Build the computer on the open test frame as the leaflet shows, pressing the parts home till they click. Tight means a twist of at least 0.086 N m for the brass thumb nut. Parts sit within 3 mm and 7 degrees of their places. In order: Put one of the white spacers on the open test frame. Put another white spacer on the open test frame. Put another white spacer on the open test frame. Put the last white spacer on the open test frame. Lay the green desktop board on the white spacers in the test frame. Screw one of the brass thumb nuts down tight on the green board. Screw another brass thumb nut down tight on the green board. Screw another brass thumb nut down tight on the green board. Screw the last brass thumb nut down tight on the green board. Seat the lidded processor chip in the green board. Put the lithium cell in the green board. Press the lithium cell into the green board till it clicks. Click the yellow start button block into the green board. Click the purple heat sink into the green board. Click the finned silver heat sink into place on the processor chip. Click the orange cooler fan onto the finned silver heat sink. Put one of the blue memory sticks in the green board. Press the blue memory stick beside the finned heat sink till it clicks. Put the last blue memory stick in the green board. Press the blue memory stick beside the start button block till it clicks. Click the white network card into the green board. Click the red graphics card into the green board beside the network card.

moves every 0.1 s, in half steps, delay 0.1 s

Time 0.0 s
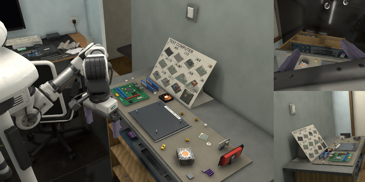C534 R468640399500600500420500560110e450610483

hold
B503499496
B510497484
B520494468
B530491453
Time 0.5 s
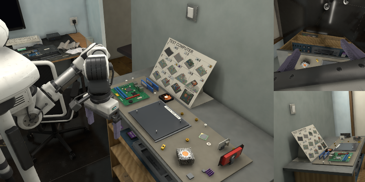C534 R470639397500600500422500562110e452610482

B538488441
B542486433
B544485430
B543485431
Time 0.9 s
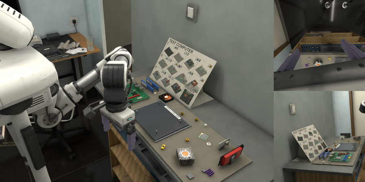C534 R484640385500600500434500575110e479610473

B540486437
B534489446
B526492459
B516495473
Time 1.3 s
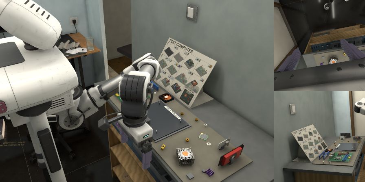C534 R496640371500600500448500585110e507610457

B507498489
hold
hold
hold
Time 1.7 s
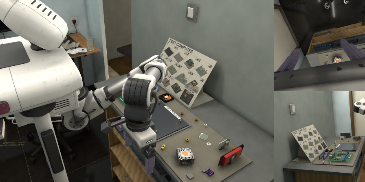C534 R497639368500600500451500587110e514610452

hold
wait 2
E503500
E521500
E551500
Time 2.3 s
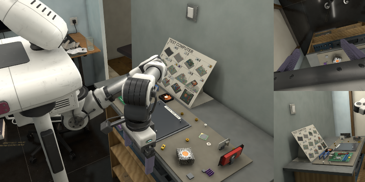C534 R498640368500600500451500587110e514610453

E583500
E604500
E604500
E583500
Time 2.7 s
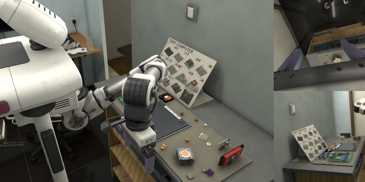C534 R498640368500600500451500587110e514610453

hold
hold
hold
hold
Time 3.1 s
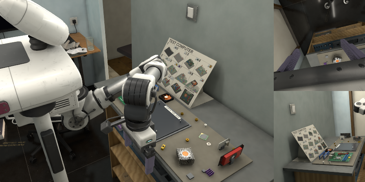C534 R498640368500600500451500587110e514610453

hold
hold
hold
R510490513500498500460
R524482528500496500460
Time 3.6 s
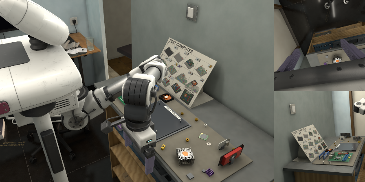C534 R498639368500600500451500587110e514610453

R543482553500492500460
R559488575500490500500
R572492590500488500500
R577494597500486500460e463504588
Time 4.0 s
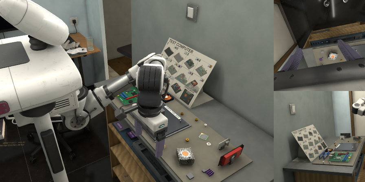C534 R508636380500600499446500584088e512612462

R579496598501486498460e456498585
R578496599503486500460e452492576
R579498598502486501470e454496568
R581498599500486500500e462504557
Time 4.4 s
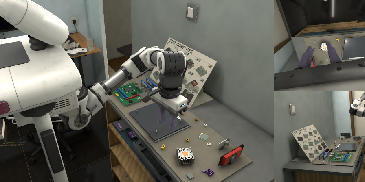C534 R524635401499600500437500578031e505613479

R579500598501486498500e464504548
R579500598501486498500e460490540
R579502598501486498500e469494531
R578504599501488498500e482508524
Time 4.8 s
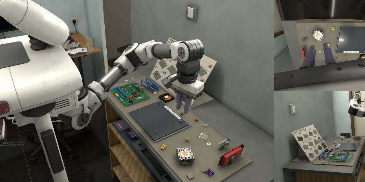C534 R541635421500600499430500571022e496613490

R579512598500488500500
R577518597500486500500
R577526594501486498500e493502510
R575536592501486498500e491494506
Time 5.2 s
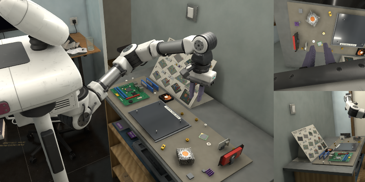C534 R557638442499600499423500564022e494616494

R573548588501488498500
R570560583501488498500
R565574577501490498500
R558586569501490498500
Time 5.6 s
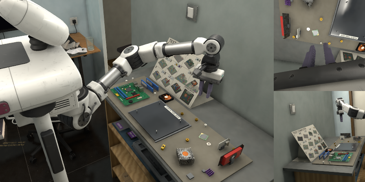C534 R572648460500600499418500557022e494618496

R549598558501492498500
R542608547501494498500
R533616535501494498500
R525620527
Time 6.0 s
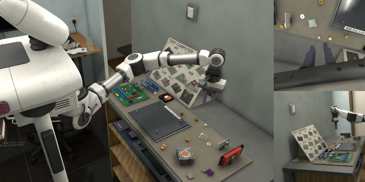C534 R582669472500600500415500552022e497628497

R515614516500498500500
R508602509
R505578504
R502552501
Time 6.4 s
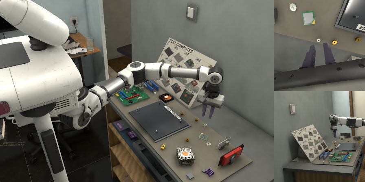C534 R585692475500600500414500551022e498640499

R500524500
hold
hold
hold
R501512498
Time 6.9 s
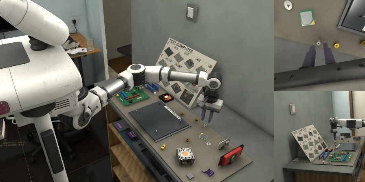C534 R585697475500600500414500551022e498643500

R504524498
R504534498
R503534500
R500530500
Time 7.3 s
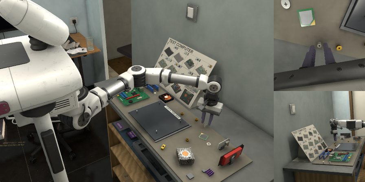C534 R586702475500600500414500551022e498645500

R500522500
R500512500
hold
hold
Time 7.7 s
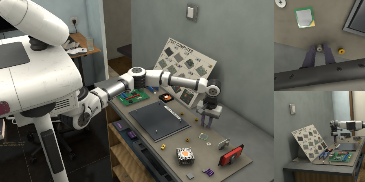C534 R586706475500600500414500551022e498648500

R500500500500500500493
hold
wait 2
R500500500500500500494
hold
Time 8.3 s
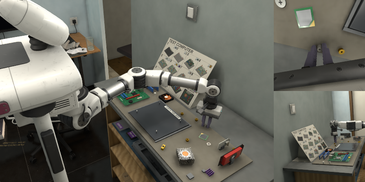C534 R586706475500600500414500551015e498648500

R500500500500500500496
hold
hold
hold
R499482502
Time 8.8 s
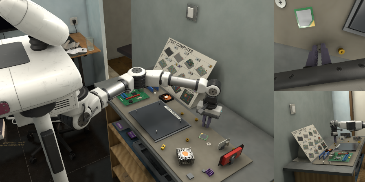C534 R586706475500600500414500551010e498648500

R493462502
R472442504
R447436507
R418452513
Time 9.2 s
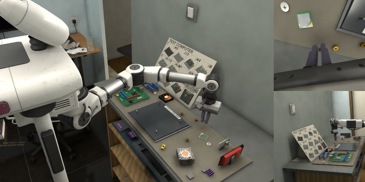C534 R582697476500600500414500551010e496644502

R398476515
R395494519
R408504515
R433514509
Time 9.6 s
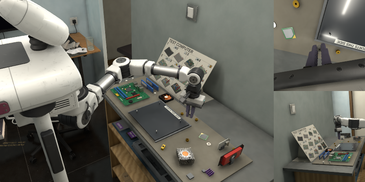C534 R562692479501600500414501551010e480640513

R459520504
R483514502
hold
R500500500
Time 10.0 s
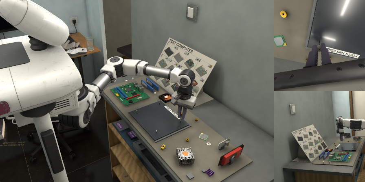C534 R554695480500600500414500551010e472642517

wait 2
R498502499
R497504498
R497506498
R500506497
R500508497
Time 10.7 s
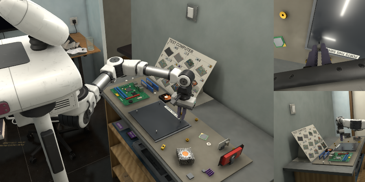C534 R554696480500600500414500551010e471642517

R500510500
R500512500
R500512500
R500512500
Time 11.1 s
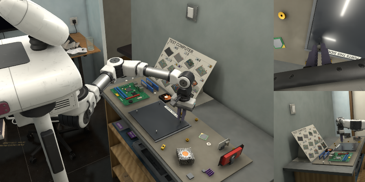C534 R554698480500600500414500551010e471643517

R500510500
R500510500
R500510500
R500510500
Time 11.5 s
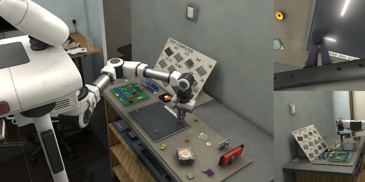C534 R554700480500600500414500551010e471644518

R500510500
R500512500
R500510500
R500506500
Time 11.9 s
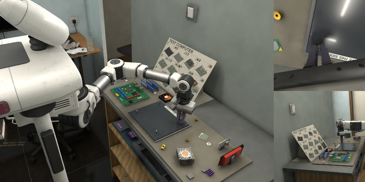C534 R554702480500600500414500551010e471645518

hold
hold
R500502500500498500510
R500502500500498500507
R500502500500500500500
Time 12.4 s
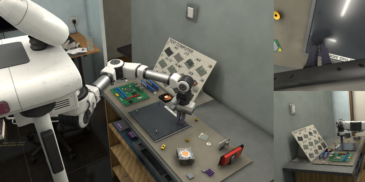C534 R554703480500600500414500550010e471645518

hold
hold
hold
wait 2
R500480500
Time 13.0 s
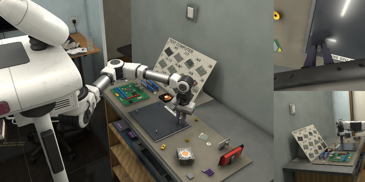C534 R554703480500600500414500551017e471645518

R498458506e497486500
R489442527500492500500
R478444556500484500505
R465458586500476500500
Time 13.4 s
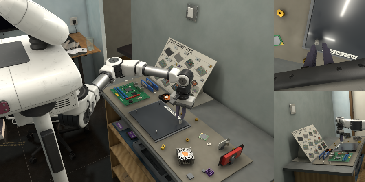C534 R553694483500600500412500547017e470643518

R456476607500472500500
R453488618500468500500
R452494619500468500500
R450498618502468501500
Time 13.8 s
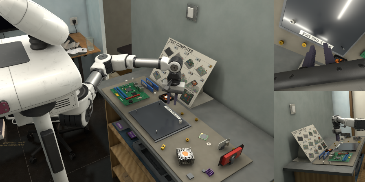C534 R544690505500600500404501528022e456640522

R449500620502468501500
R452504619500466500500
R453510618500468500500
R455518609502470501500
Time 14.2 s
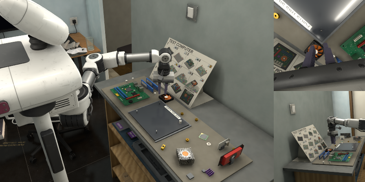C534 R534690530500600499400500505022e444640524

R460526595502474501500
R473530565502482501500
R485530536501490498500
R495520514
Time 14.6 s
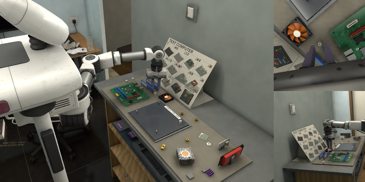C534 R527695548500600500401500489022e439642525

hold
hold
hold
hold
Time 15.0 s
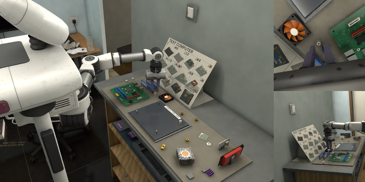C534 R526697549500600500401500488022e438643525

R502510501
R503524502
R503532502
R503532502
R500530500
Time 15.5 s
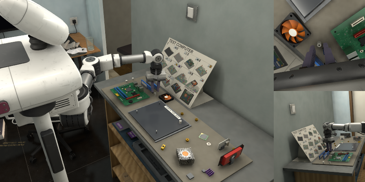C534 R527701549501600500401501488022e439645525

R501524498e502520501
R500512500
R500504500
hold
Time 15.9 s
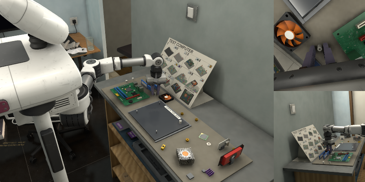C534 R527706549501600500401501488022e439649525

R500500500500500503493
hold
R500500500500500500500
hold
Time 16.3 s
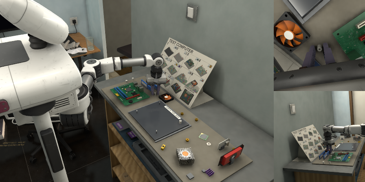C534 R527706549499600500401499488021e440649525

R500500500500500500494
R501500498500500500500
R500500500500500500496
hold
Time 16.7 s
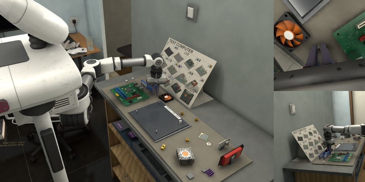C534 R527706549500600500401500488011e440649525

R500500500500500500496
R500500500500500500504
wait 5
R501482498
R502464494
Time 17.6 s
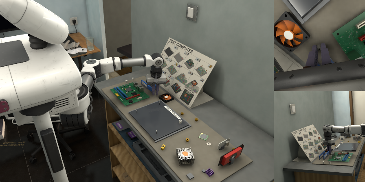C534 R527706549500600500401500488010e439649525

R504444475
R505438454
R511450426
R513474404
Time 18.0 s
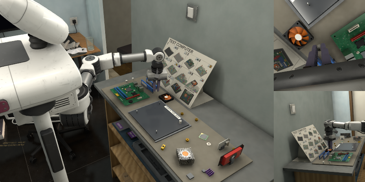C534 R528694542500600501401500488010e439643525

R514494402
R511506413
R509514439
R505516464
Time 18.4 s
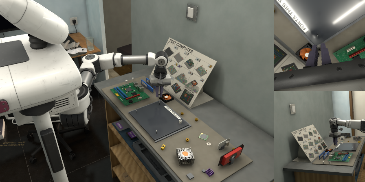C534 R530693523500600501401500488010e440641525

R502512484
hold
hold
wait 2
R500500500
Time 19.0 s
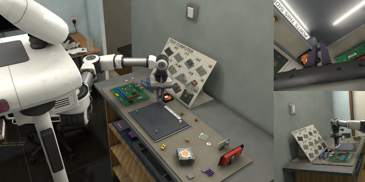C534 R531695520500600500401500488010e440642525

R500502500
R501504498
R501506498498500499500
R501506498
R501508498
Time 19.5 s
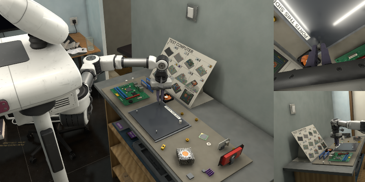C534 R531696520500600500401500488010e440643525

R501510498
R500512500
R500512500
R500516500
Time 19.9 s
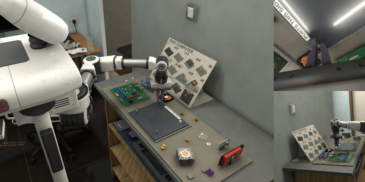C534 R531698520500600500401500488010e440644525

R500512500
R500510500
R500514500
R500500500
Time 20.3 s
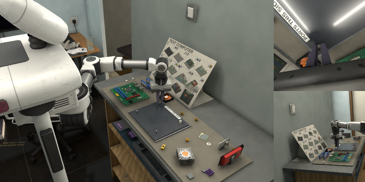C534 R531699520501600500401500488010e440644525

hold
hold
hold
hold
hold
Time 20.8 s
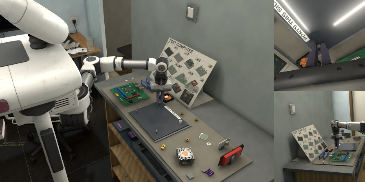C534 R531699520500600499401500488010e440644525

R497502500
hold
R496502499
R496502499
R497504500
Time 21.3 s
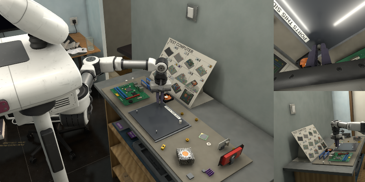C534 R531699520501600500401501488010e440645525

R499506502
R502508501
R502508501
R500508500
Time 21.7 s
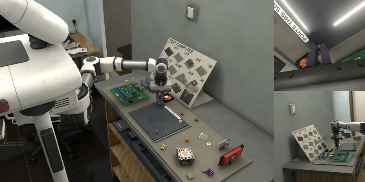C534 R531700520500600499401500488010e440645525

R500508500
R500510500
R500510500
R500508500
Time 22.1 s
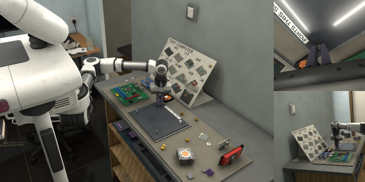C534 R531702520500600500401500488010e440646525

hold
hold
R500502500500500500510
R500502500500500500507
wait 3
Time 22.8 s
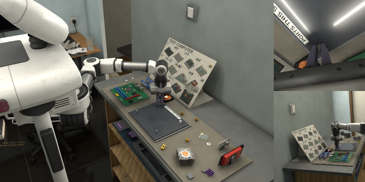C534 R531703520500600500401500488016e440646525

hold
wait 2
R500480500
R496460505
R486448525500496500500
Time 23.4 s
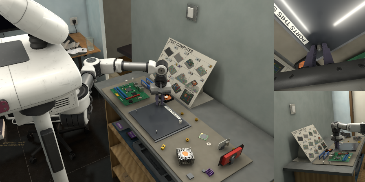C534 R531702520500600499401500488017e440646525

R474452551500492500505
R459466580500488500500
R449480600500484500500
R443490608500484500500
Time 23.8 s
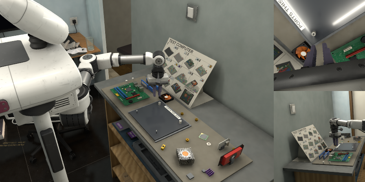C534 R526692529500600500401500483022e435641525

R442494609500484500500
R441498611502484501500
R442500609502482501500
R442502609502482501500
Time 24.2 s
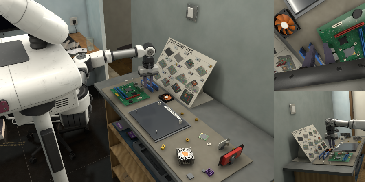C534 R514691552500600499404500471022e428640524

R442502609502484501500
R442506609502484501500
R445512606500484500500
R449520600501486498500
